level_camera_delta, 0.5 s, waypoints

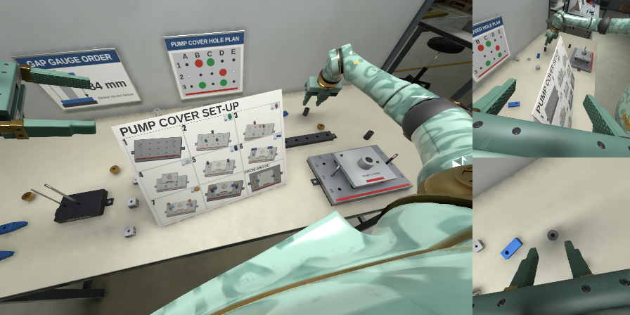R 309 453 616, -1 94 34, 100 2 -4, 44. L -261 190 257, 78 44 44, 45 9 -89, 110. Base. Camera 1390, 0 80 59, 100 0 0

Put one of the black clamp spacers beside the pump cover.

R504549523501500498500 L500500500500500500500 B500500500
